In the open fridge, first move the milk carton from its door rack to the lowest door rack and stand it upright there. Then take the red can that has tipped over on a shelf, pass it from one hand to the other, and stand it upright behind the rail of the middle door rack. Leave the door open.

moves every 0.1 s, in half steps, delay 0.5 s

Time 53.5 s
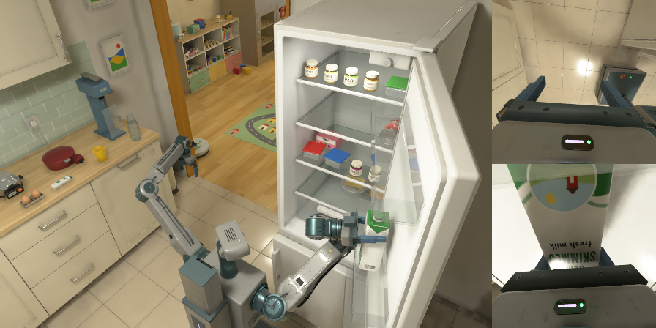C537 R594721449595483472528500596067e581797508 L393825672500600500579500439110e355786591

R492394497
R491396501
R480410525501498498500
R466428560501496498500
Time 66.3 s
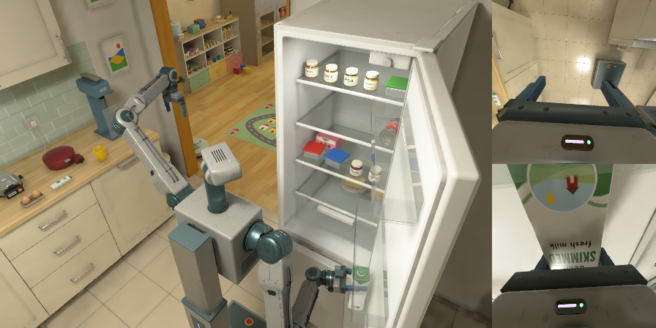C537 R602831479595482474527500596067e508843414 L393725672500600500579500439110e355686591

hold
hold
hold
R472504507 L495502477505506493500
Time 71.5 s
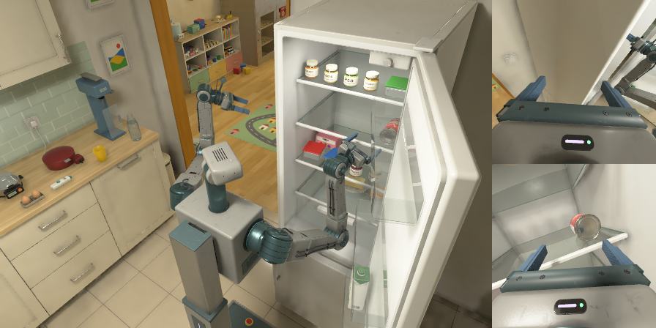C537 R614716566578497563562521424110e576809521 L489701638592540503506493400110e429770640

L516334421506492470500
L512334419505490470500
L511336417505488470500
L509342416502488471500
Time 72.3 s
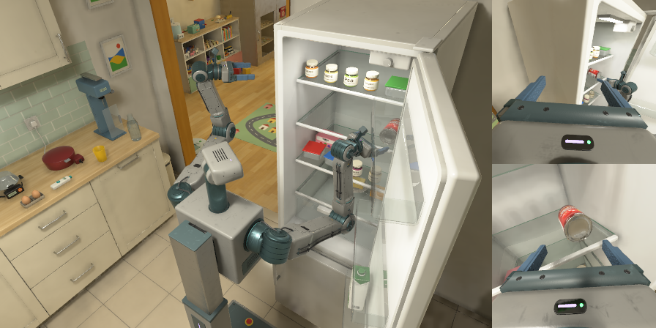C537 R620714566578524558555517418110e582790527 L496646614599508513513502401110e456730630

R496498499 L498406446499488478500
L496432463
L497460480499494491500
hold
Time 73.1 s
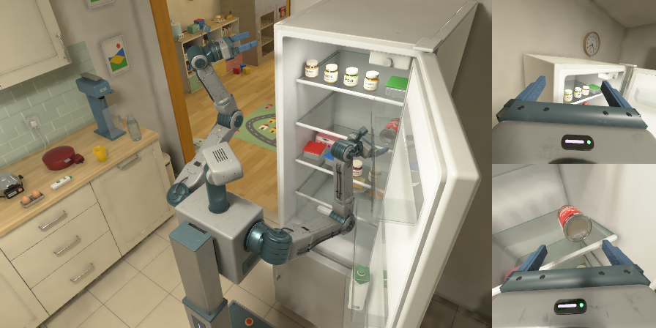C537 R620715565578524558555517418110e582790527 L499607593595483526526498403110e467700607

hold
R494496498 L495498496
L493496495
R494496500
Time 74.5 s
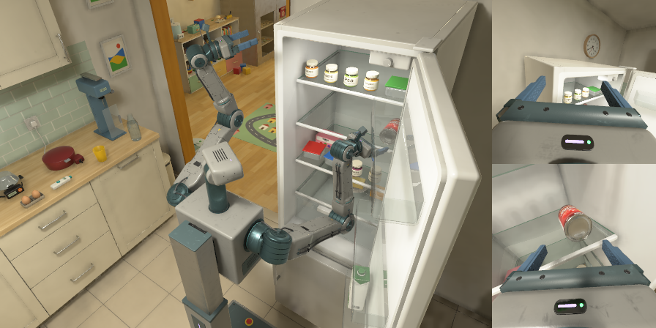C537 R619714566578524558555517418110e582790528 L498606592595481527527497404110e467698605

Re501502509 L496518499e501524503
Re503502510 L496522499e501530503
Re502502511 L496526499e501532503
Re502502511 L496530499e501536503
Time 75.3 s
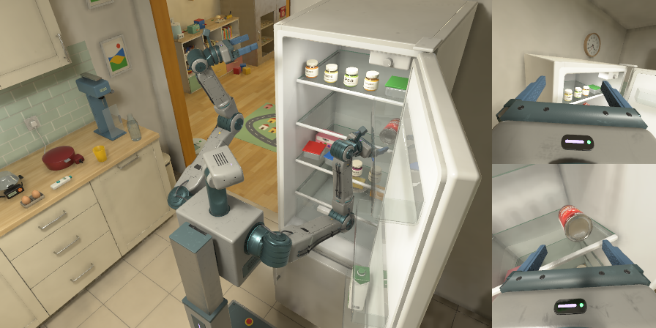C537 R619714566578524558555517418110e582790530 L498611592595481527527497404110e467702605

Re501500515 L496544499e499550502
Re499502515 L496546499e499552502
R496494499e499500515 L496548499e501554503
Re498500512 L496550499e501556503
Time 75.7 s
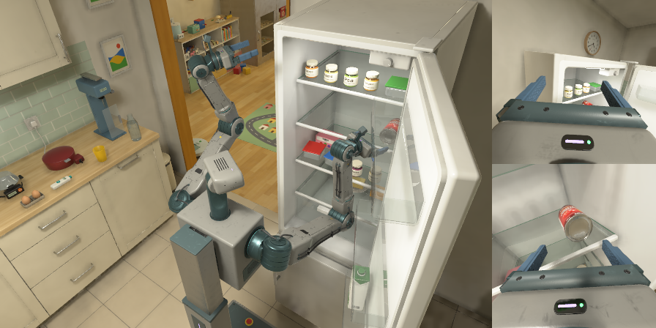C537 R619714566578524558555517418110e582790532 L498618592595481527527497404110e467710605

Re498502512 L496552499e503558503
Re498502510 L497554497e502560505
Re497502509 L497556497e502560505
Re497504508 L497558497e504562506
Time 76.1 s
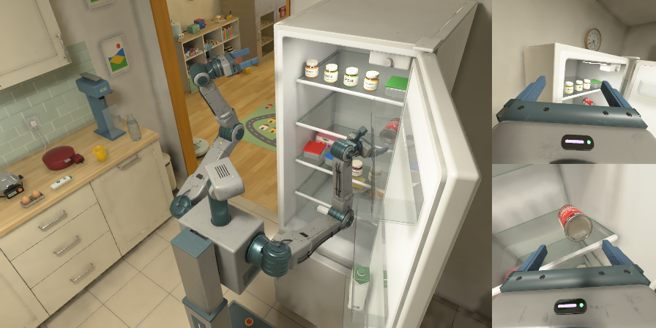C537 R619714566578524558555517418110e583790534 L498624592595481527527497404110e467716605

Re495504507 L496554499e502560505
Re495504507 L496552499e503558503
Re494504504 L496550499e501556503
Re494504504 L497548497e501554503
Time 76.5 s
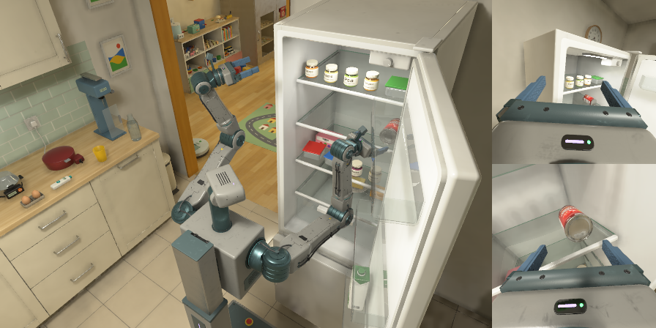C537 R619714566578524558555517418110e582790536 L498634592595481527527497404110e467724606

Re494504504 L497546497e499552502
Re493504502 L497546497e501554503
Re493504502 L496546499e499552502
Re493504502 L496548499e501554503
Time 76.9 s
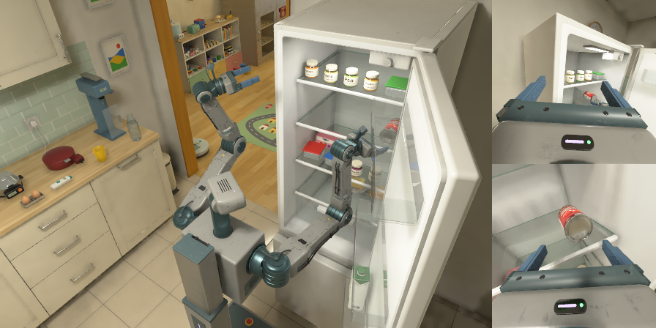C537 R619714566578524558555517418110e582790537 L498643592594481527527497404110e468734606

Re492504499 L498546499e499552502
Re492504499 L498548499e499554502
Re490504498 L498548499e499556502
R497498497e491504497 L497550497e501558503
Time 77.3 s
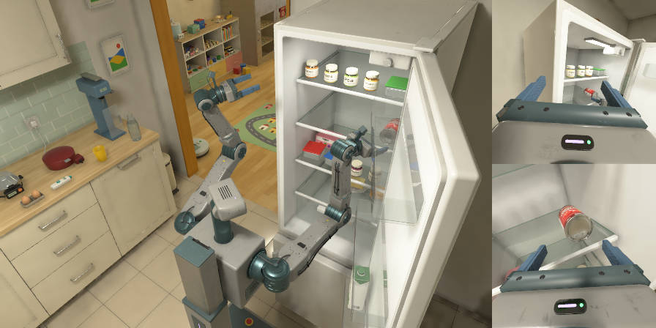C537 R619714566578524558555517418110e580790538 L498651592595481527527497404110e468742606

Re489504496 L497550497e501556503
Re489504496 L497550497e501556503
Re488504493 L496550499e501556503
Re488504493 L496550499e499556502
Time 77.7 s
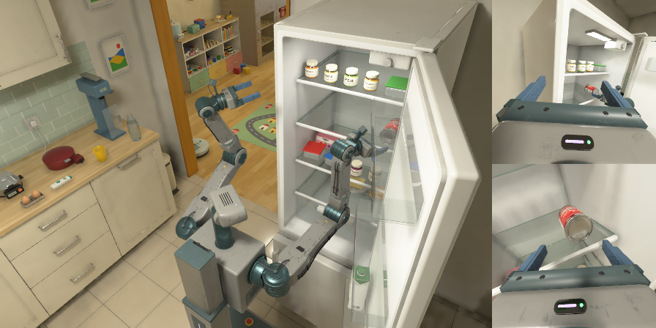C537 R619714566578524558555517418110e579790538 L498659592595481527527497404110e468750606

Re486504493 L496548499e499556502
Re486504491 L496546499e498554499
Re484504490 L497542497e498552499
Re485504488 L497540497e498550499
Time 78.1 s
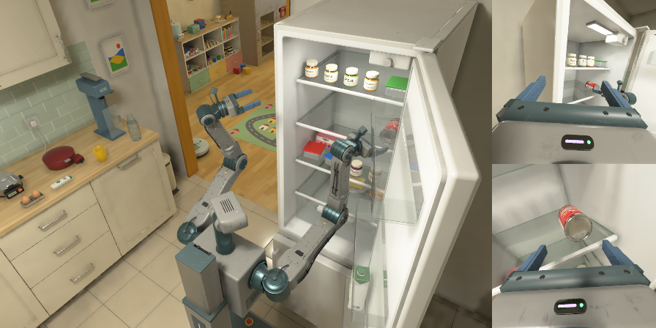C537 R619714566578524558555517418110e577790538 L498668592595481527527497404110e468759606

Re487504489 L497538497e498546499
Re489504490 L498536499e499544502
Re488504491 L498534499e501540503
Re490504492 L498530499e501536503
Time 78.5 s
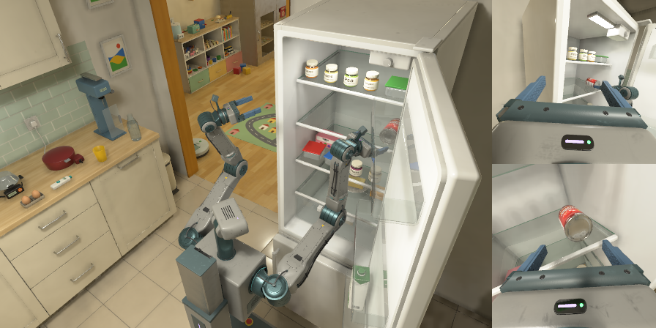C537 R619714566578524558555517418110e575790536 L498677592595481527527497404110e467767606

R498500499e492506493 L498526499e501532503
Re492504493 L498522499e501528503
Re494504494 L497520497e501526503
L497516497e501522503
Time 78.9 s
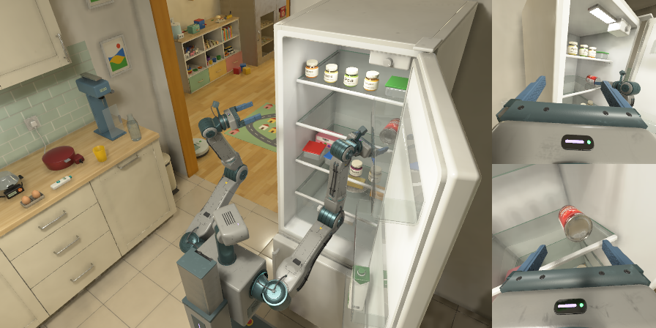C537 R619714566578524558555517418110e572790534 L498683592595481527527497404110e467774605

R497498497 L497512497e501518503
L496508499e501514503
L498504499
hold
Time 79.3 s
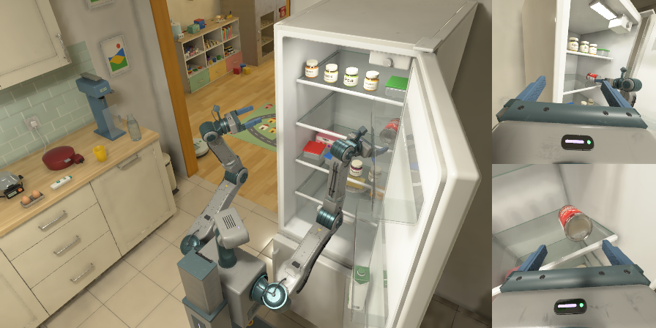C537 R619714566578524558555517418110e571790533 L498688592595481527527497404110e467779605

hold
hold
hold
R524500509500498500500
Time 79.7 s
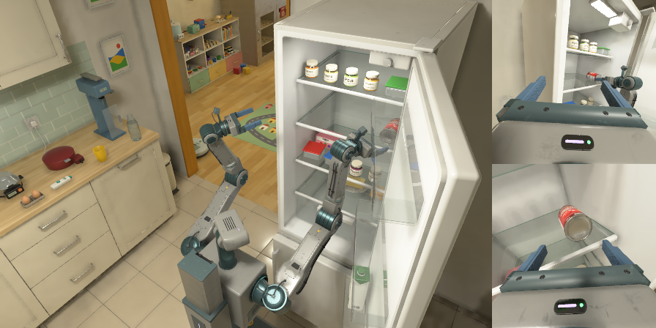C537 R619714566578524558555517418110e570790532 L498690592595481527527497404110e467782605

R552500521501494498500
R577502534503492499500
R585502541503488499500
R575502551503486499500
R563500555503484497500
R550500556503484497500
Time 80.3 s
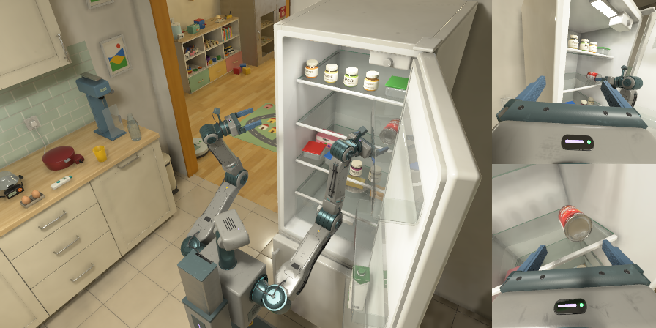C537 R620714566578524558555517418110e570790532 L498690592595481527527497404110e467782605

R542502554503484497500
R532500546503488499500
R523498536503490499500
R502496530503486497500
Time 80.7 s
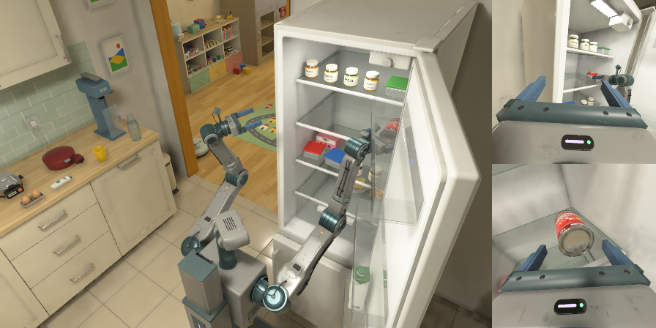C537 R634715573575523562560517422110e573789527 L499690592595482527527497404110e467782605

R484494526503484497500
R469494527503484497500
R465494528503488499500
R462496529501492498500
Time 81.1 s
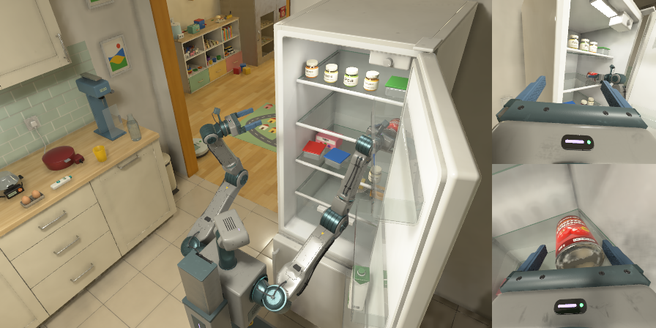C537 R642716583569522569567518428110e573785524 L498690592595482527527497404110e467782605

R462496529500494500500
R465498526
R469498521500496500500
R480498514
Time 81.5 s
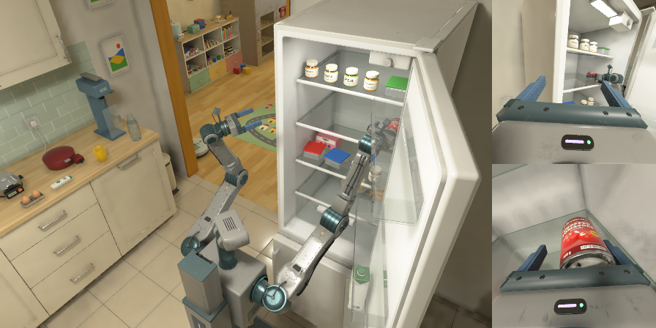C537 R641715587563519575573518434110e573785524 L498690592595482527527497404110e467782605

hold
hold
hold
hold
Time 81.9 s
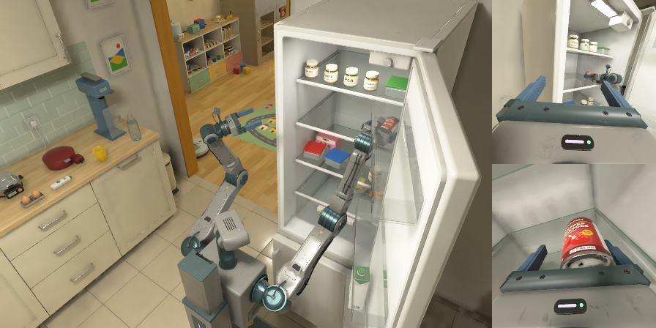C537 R636715592561519577575518436110e571785526 L498690592595482527527497404110e467782605

R485496507
R472496520500500500480
R454498532
R441498545
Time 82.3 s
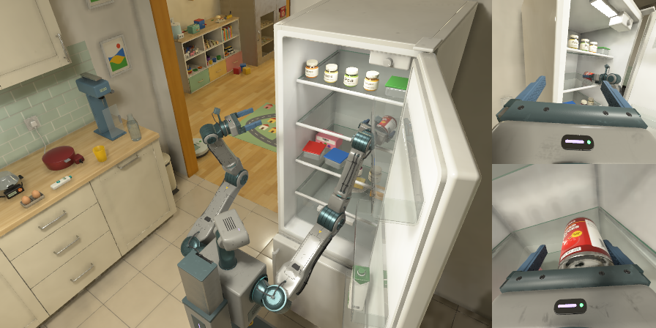C537 R633715594560519578576518437110e570786527 L498690592595482527527497404110e467782605

R432496554
R426496558
R421496559
R419498560 L497498497
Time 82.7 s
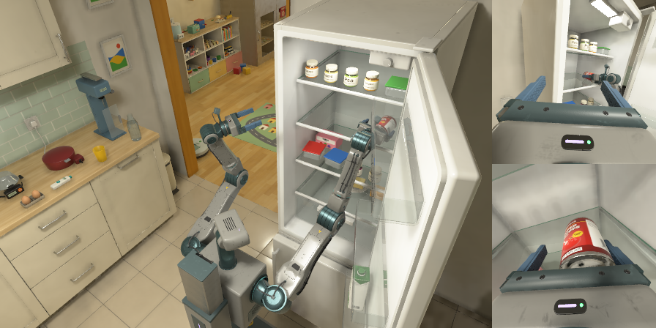C537 R632715594560519578576518437110e570786528 L498690592595482527527497404110e467782605

R418498562
R419498564
R420496563
R420498563
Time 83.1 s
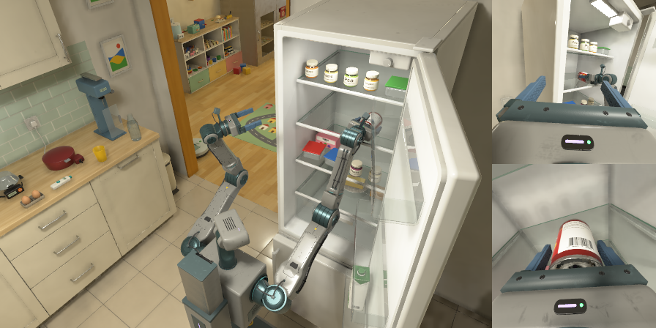C537 R621715604560519578576518437090e563787535 L498690592595481527527497404110e467782605

R426496556
R432498552
R438498548
R445498542
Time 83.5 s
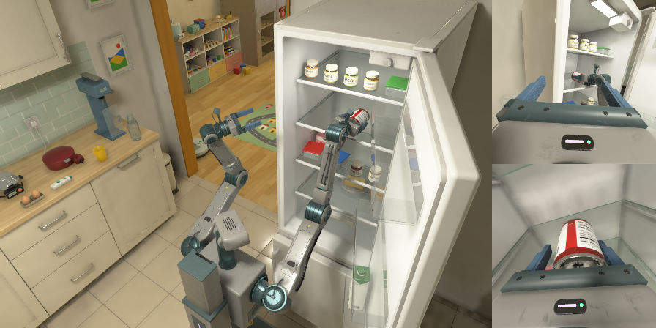C537 R609715613560519578576517437090e557787540 L498690592595481527527497404110e467782605

R452498534
R458498529
R465498526
R469498521
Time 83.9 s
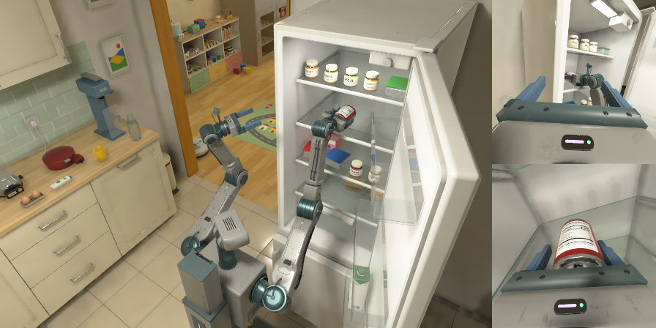C537 R596715625560519578576518437090e546784544 L498690592594481527527497404110e467782605

R477498515
R482496508
hold
hold
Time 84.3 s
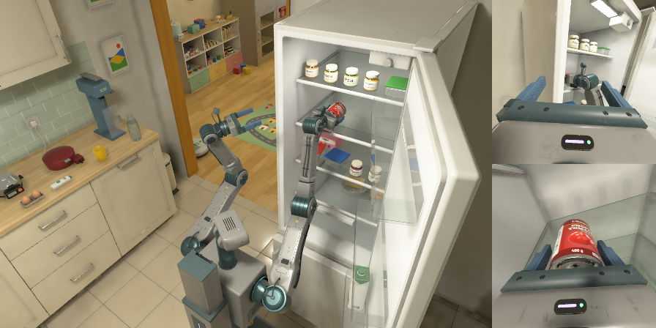C537 R589715630560519578576518437090e542783545 L498690592594481527527497404110e467782605

hold
R499498497
hold
hold
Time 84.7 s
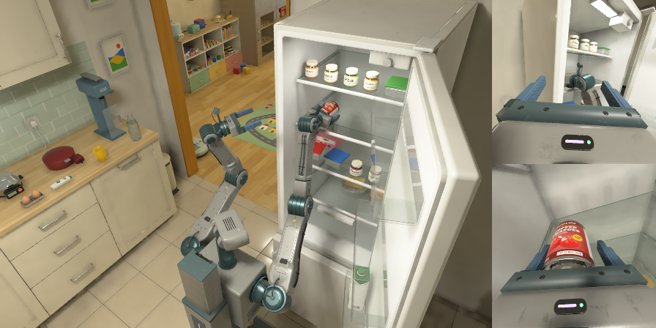C537 R584715634560519578576518437090e539781545 L498690592595481527527497404110e467782605

R499498497
hold
R501500498
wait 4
R490498488500500500520
R477498477
R464496466501500498500
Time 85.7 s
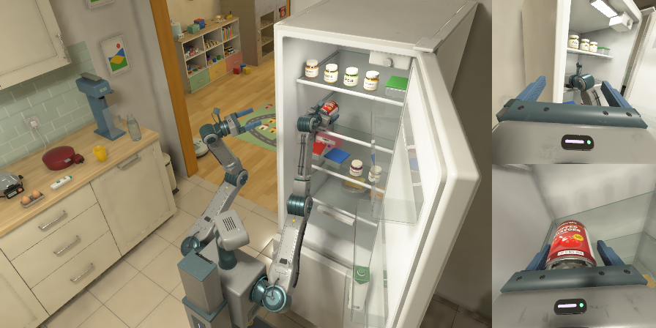C537 R584715634560519578576518437090e538781545 L498690592595481527527497404110e467782605

R456496457499500497500
R452496444496500494500
R449494435495500492500
R442488419496500492500
R436478407503498497500
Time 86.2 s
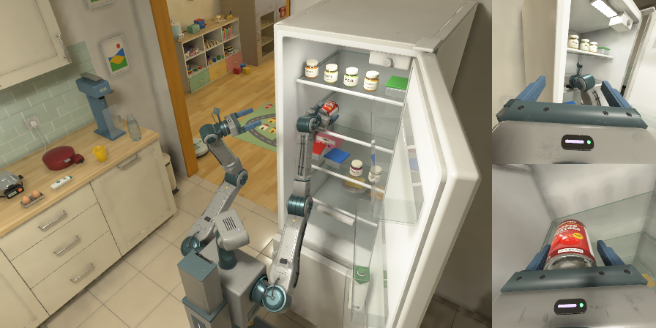C537 R582715632560519578576518437092e539784548 L498690592595481527527497404110e467782605

R431462386524490511500
R428446370546484525500
R430438358564476540500
R431438354572470547500
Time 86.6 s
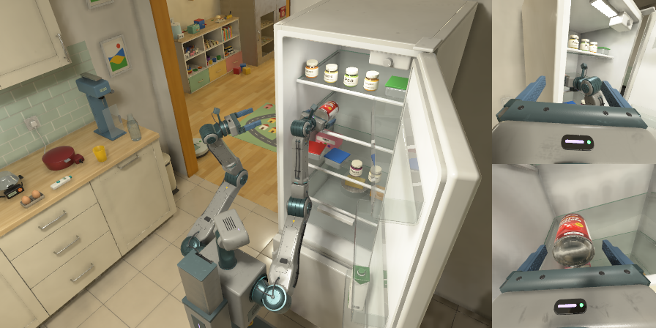C537 R575715625560519578576515437110e539789551 L498690592595481527527497404110e467782605

R432442352575464551500
R432446352574462548500 L504498495500502500500
R432452352571460545500 L528496487497506503500
R433458357566458541500 L556496475494512506500
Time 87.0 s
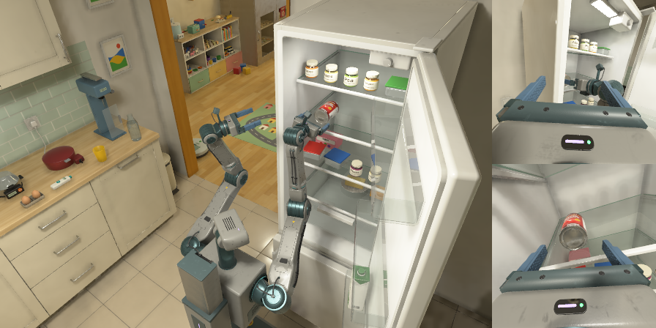C537 R563709605555510583578528445110e541792552 L498690592595481527527497404110e467782605

R439464363559458536500 L588494464490518511500
R444470373553460530500 L612494453487524512500
R449476388544462524500 L629494449483528513500
R456482405537468520500 L641496445481530512500
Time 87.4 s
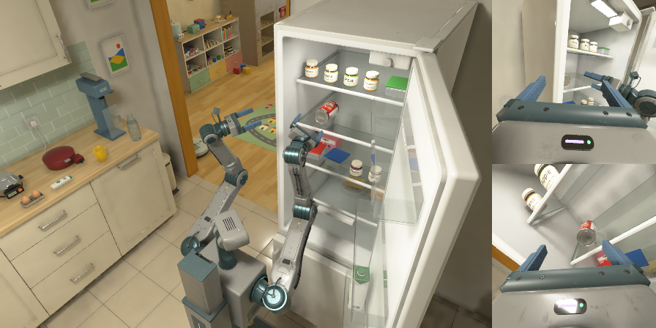C537 R552700581538485591572566481110e549794549 L498690592595482526526497404110e467782605

R469488438525478513500 L647498447481530510500
R482492466 L652500451480530508500
L652502461482528504500
L652504474481526500500
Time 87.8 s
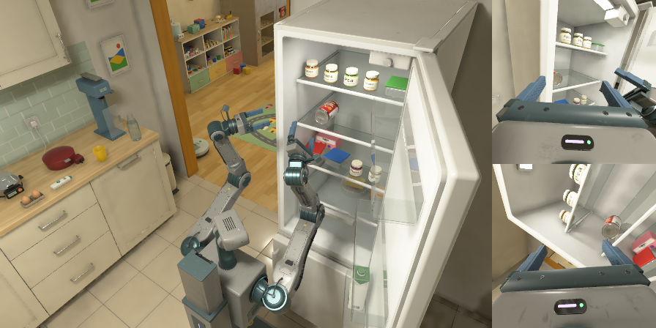C537 R543695562525463590559579516110e555794546 L510690588597488519518493402110e472781600

L647506504487518495500
R496498499 L638506537492506493500
L615508571505486493500
L588510593519466494500
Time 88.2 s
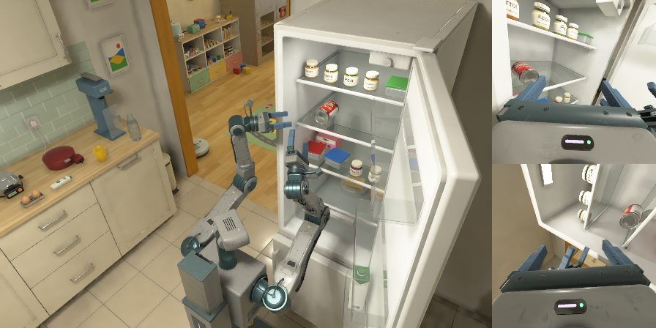C537 R538693550516450585548579537110e559794543 L535689579600495503502483401110e479780591

L560512594526454499500
L540512584529450502500
L525510573526452505500
L517510566523456506500
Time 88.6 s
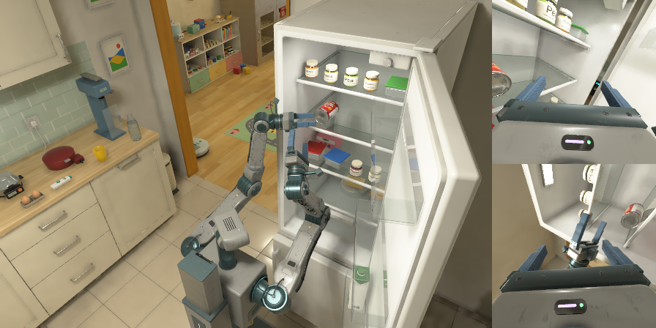C537 R538693549516450585548579538110e559794543 L560691578599495492490475404110e483780584

L511512557517462506500
L506512547513470505500
L502508530508480503500
L498502516
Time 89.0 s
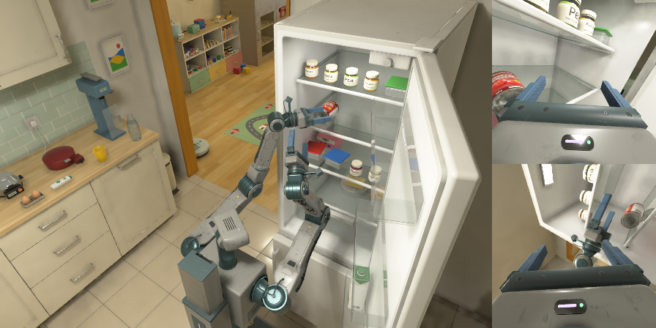C537 R538693549516450585548579538110e559794543 L574693593599494511510486402110e485779581

L496498505502496501500
hold
hold
hold
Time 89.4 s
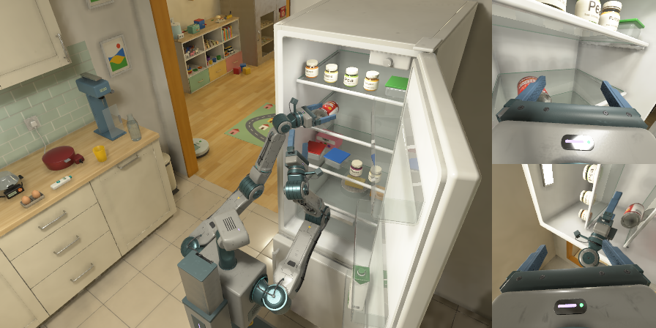C537 R538693549516450585548579538110e559794543 L577695603594495532532497405110e486779578

hold
L496498501
R496496501 L495496502
hold
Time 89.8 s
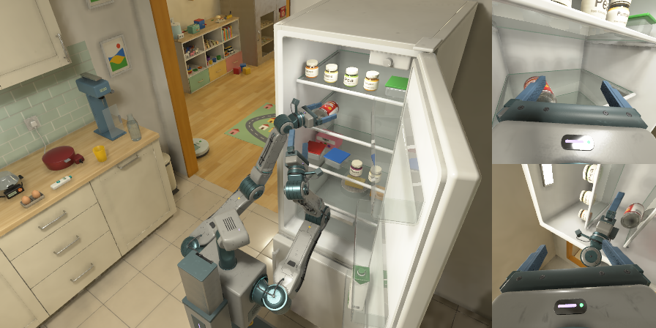C537 R538693549516450585548579538110e559794543 L577696605593495536536500407110e486779578

hold
hold
R496498499 L498498499
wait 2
L498504523502490501500
L499510549505480504500
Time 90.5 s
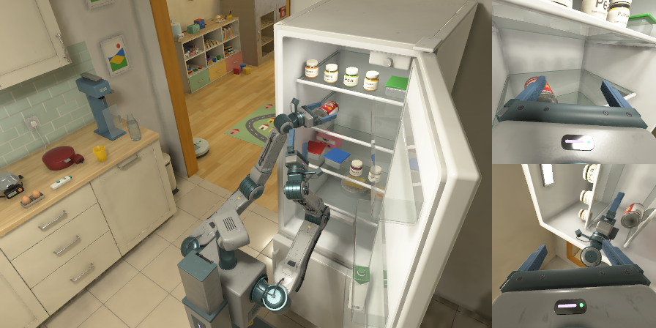C537 R538692550516450585548579538110e559794543 L577696605593495536536500407110e486779578

L505522574508468507500
L508530584510462508500
L511536581507462509500
L511540570505466508500
L509542558499472508500
L508544550494478506500
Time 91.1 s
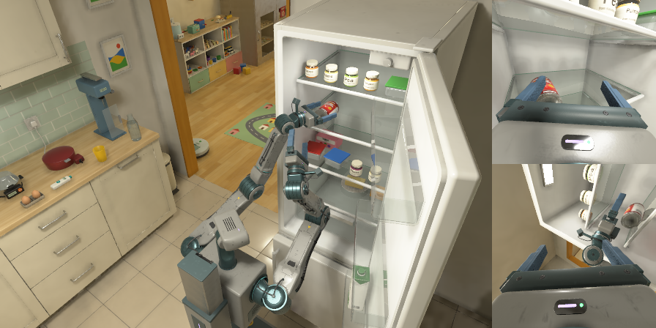C537 R537692549516450585548579538110e559794543 L577697610591495542542501409110e486779578

L508546541488484504500
L509546535485488501500
L509540529485490501500
L506532524487492500500
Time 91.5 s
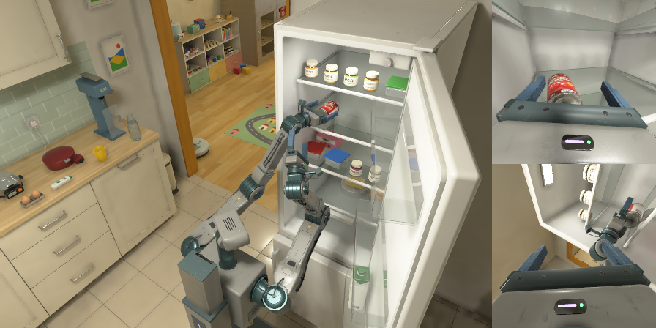C537 R538693550516450585548579538110e559794543 L580704624579498561561508421110e487779576

L502518513492496499500
hold
L496504501
L496500501500500500460
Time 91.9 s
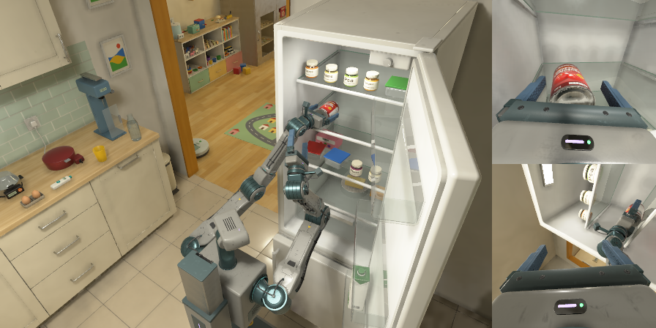C537 R538693550516450585548579538110e559794543 L582712631574505567567503426110e487780576

L496498499500500500460
L494496498500500500460
hold
hold
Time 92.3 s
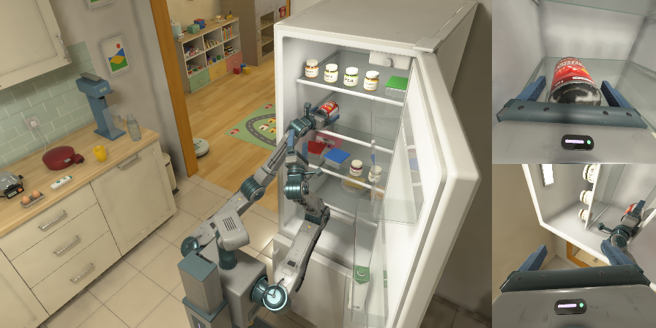C537 R537692549516450585548579538110e559794543 L583715633573507568569500427110e487779576

L496498499500500500460
L498498499500500500460
L498498499500500500490
L496498499500500500490
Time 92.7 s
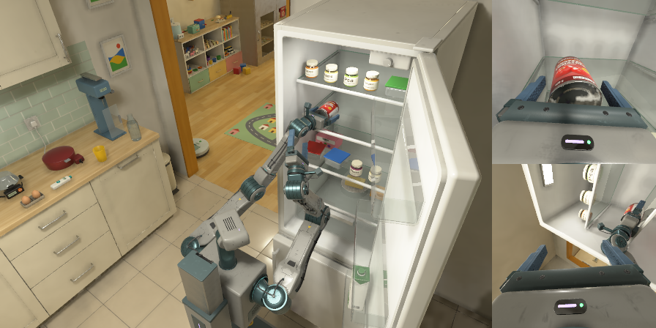C537 R538692549516450585548579538110e559794543 L583715633573507568569500427091e487780576

L496498499500500500490
hold
hold
hold
